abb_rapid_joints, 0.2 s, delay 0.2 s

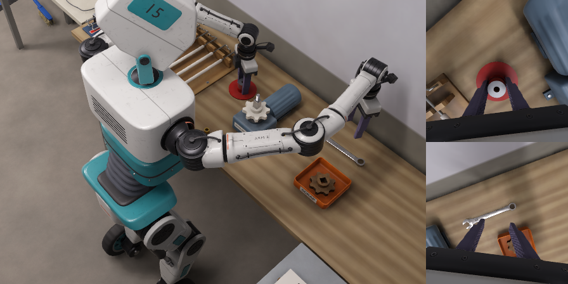R joints 100 41 -91 49 -88 98 -146, 591 -406 149, 0 0 -100, -44 -90 0, 63. L joints 95 11 -106 72 99 -77 34, 524 40 18, 0 1 -100, -43 -90 -1, 43. Torso joints 358. Base. Camera -497 -899 1495, 41 44 -80, 75 -66 2
T_ROB_R: MoveAbsJ [99.5,40.8,-91.4,48.9,-87.8,98.4,-145.5], vmax, fine, tool0;
T_ROB_R: g_MoveTo 62.6;
T_ROB_L: MoveAbsJ [94.7,10.8,-106.4,71.8,99.2,-77.1,34.1], vmax, fine, tool0;
T_ROB_L: g_MoveTo 42.9;
Set_torso [358.0];
Set_base [0.0,0.0,0.0];

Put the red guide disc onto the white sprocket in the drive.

T_ROB_R: MoveAbsJ [98.5,41.1,-91.5,49.5,-87.9,97.3,-133.0], vmax, fine, tool0;
T_ROB_R: g_MoveTo 59.6;
T_ROB_L: MoveAbsJ [99.3,11.1,-105.3,72.6,102.6,-80.3,34.1], vmax, fine, tool0;
T_ROB_L: g_MoveTo 33.1;
